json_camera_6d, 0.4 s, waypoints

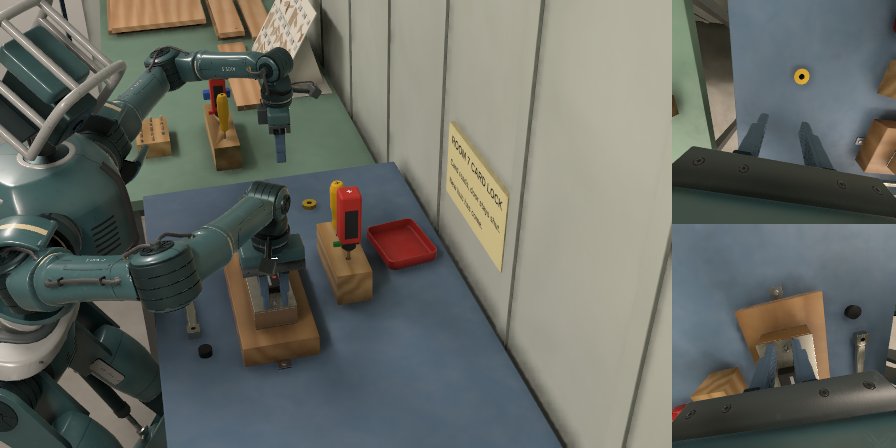R -110 135 1594, 2 83 56, -97 14 -18, 22. L -124 -163 1977, 2 83 56, 10 56 -82, 44. Base. Camera 1932, -2 -83 -55
{"right": {"position": [-0.110, 0.135, 1.594], "rotation": [0.229, 0.537, -0.812, -0.973, 0.145, -0.179], "gripper": 0.022}, "left": {"position": [-0.124, -0.163, 1.977], "rotation": [0.995, -0.074, 0.073, 0.102, 0.556, -0.825], "gripper": 0.044}, "base": [0.000, 0.000, 0.000]}

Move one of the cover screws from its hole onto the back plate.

{"right": {"position": [-0.110, 0.136, 1.595], "rotation": [0.238, 0.540, -0.807, -0.971, 0.155, -0.182], "gripper": 0.019}, "left": {"position": [-0.124, -0.163, 1.977], "rotation": [0.995, -0.074, 0.073, 0.102, 0.556, -0.825], "gripper": 0.045}, "base": [-0.001, 0.000, 0.000]}
